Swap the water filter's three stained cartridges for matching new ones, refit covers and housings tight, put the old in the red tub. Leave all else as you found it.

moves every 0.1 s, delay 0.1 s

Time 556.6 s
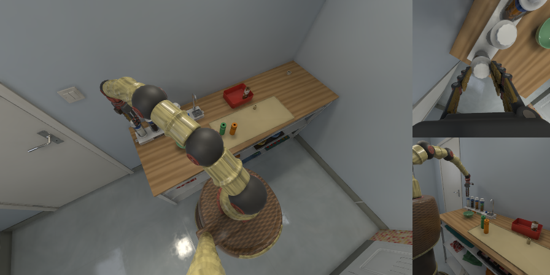C562 R379707391501600500598499478052e455594331

R502498499500445500500
R502498499500445500500
R502498500500449500500
R502498499500468501500
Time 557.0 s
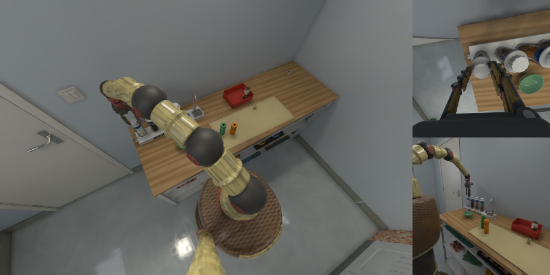C562 R379707391501600500583499555052e455594331

hold
R502498499500499500500
R502497500500500500476
hold
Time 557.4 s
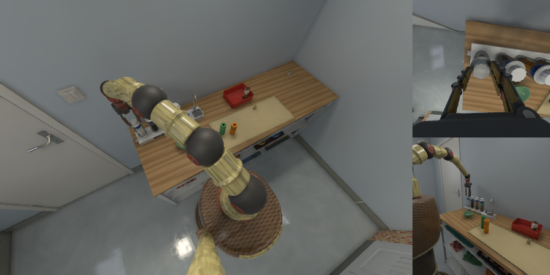C562 R379707391500600500577500564052e455594331

hold
hold
hold
hold
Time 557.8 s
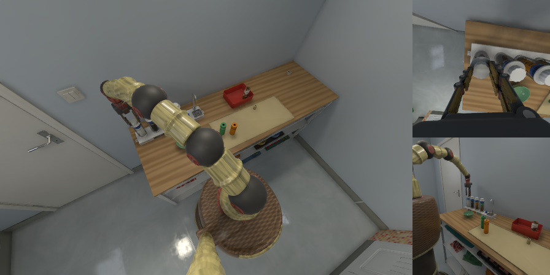C562 R379707391500600500577500563040e456594331

hold
hold
hold
hold
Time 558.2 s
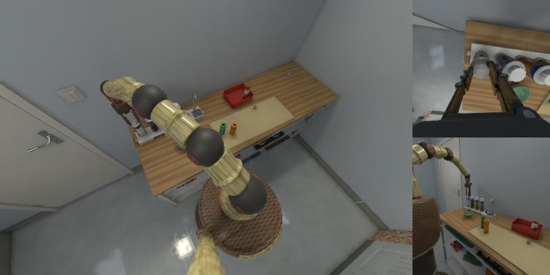C562 R379707391500600500577500563040e456594331

hold
hold
R502498499500523500500
R502498499500547500500
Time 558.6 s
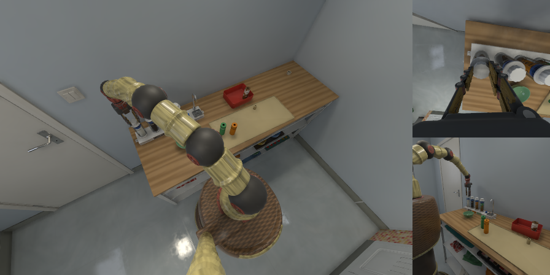C562 R379707391500600500585500552039e456594331

R501498499500555500500
R501498499500555500500
R501498499499555500500
R501498499499555500500
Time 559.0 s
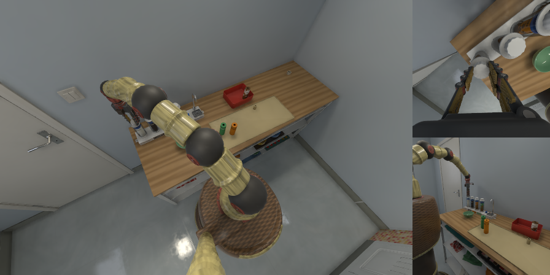C562 R379707391501600500596499472039e455594331

R501498499500555501500
R501498499500555501500
R501498499500555501500
R501498499500556501500
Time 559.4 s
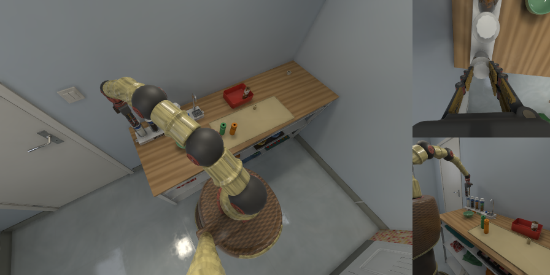C562 R379707391501600500544500410039e455594331

R501498499500556501500
R501498499500555501500
R501498499500555501500
R501498499500555501500
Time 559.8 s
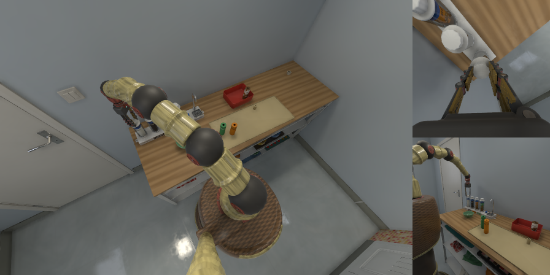C562 R379707391501600500463500407039e455594331

R501498499500555501500
R501498499500555501500
R501498499500555501500
R501498499500556501500
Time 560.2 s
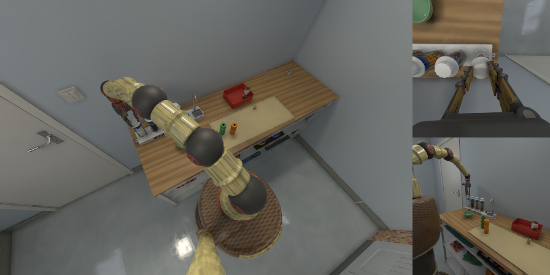C562 R379708391500600500406500465039e455594331

R501498499500556501500
R501498499501555501500
R501498499501555501500
R501498499500555501500
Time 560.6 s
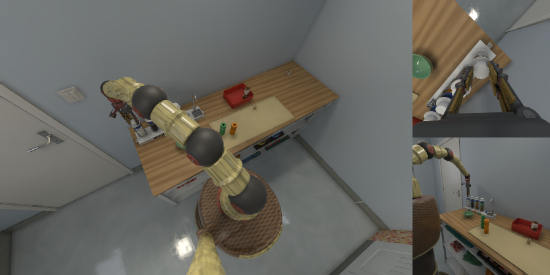C562 R379708391501600500411500546039e455594331

R501498499500555501500
R501498499500555501500
R501498499500555501500
R502498499500556501500
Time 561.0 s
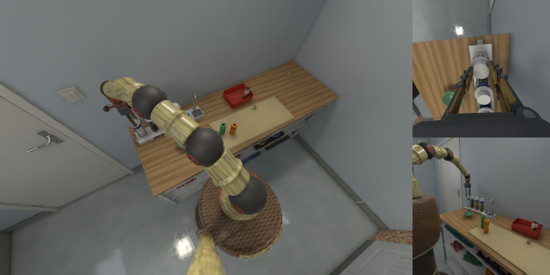C562 R379708391501600500475500597039e455594331

R502498499500556500500
R502498499500551500512
R502498499500532500500
hold
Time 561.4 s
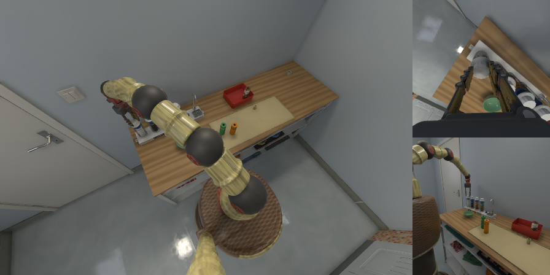C562 R379708391501600500542500591039e455594331

hold
R502498499500500500500
hold
hold
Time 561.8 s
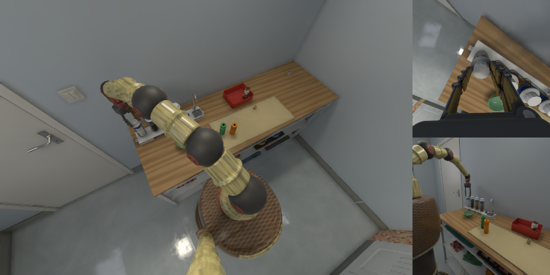C562 R379708391501600500544500590052e455594332

hold
R502498499500496500500
R501498499501477500500
R501498499501456501500
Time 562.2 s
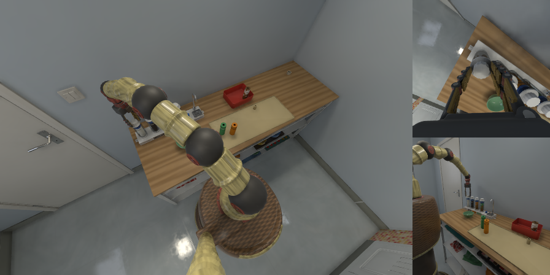C562 R379708391501600500530500595052e455594331

R502497499500446500500
R503497499500445500500
R502498500500445500500
R502498500500445500500
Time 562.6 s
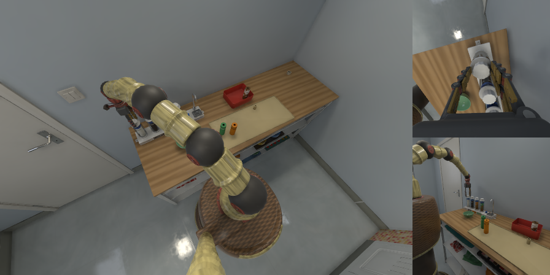C562 R379708391500600500451500587052e455594331

R501498499500445500500
R502498499500445500500
R502498499500445500500
R502497499500445500500
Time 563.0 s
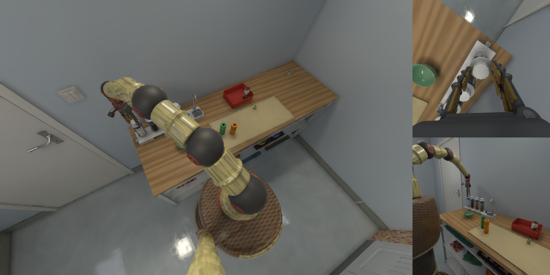C562 R379708391500600500402500522051e456594331

R502497499500445500500
R502498499500445500500
R502498500501444500500
R502498500501444500500
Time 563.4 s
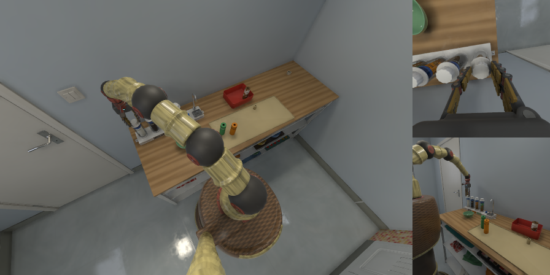C562 R379708391500600500418500442051e456594331

R502498499500445500500
R502498499500445500500
R501498500500445500500
R502498499500445500500
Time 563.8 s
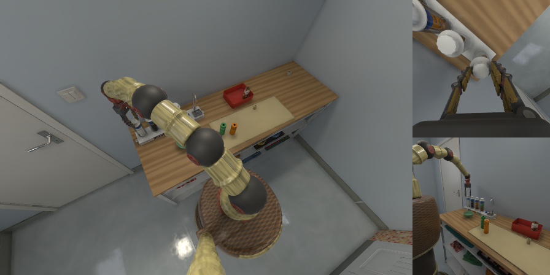C562 R379708391500600500488500401051e455594332

R502498499500445500500
R502498499500445500500
R502498499500445500500
R502498499501445500500
